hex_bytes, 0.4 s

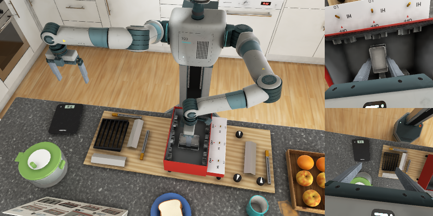R -475 878 870, 0 100 0, 98 0 -18, 128. L 79 1161 689, 0 100 0, -18 0 -98, 55. Base. Camera 2193, -4 79 61, 100 5 0

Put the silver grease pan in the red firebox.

8008008008008008000007F782C88690E8A3800977800800800
